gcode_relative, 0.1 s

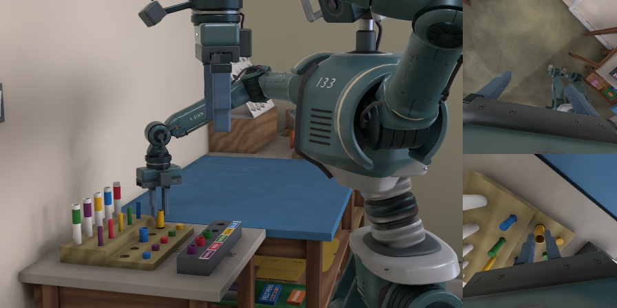R 423 -495 58, 0 0 -100, -92 -39 0, 21. L 358 402 436, 0 0 -100, 0 -100 0, 110. Base. Camera 451 1312 563, -12 -97 -19, -99 12 -1

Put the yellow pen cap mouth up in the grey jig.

T1 G91 G1 X-12.8 Y11.7 Z8.0 A0.0 B0.0 C0.0 S12.1
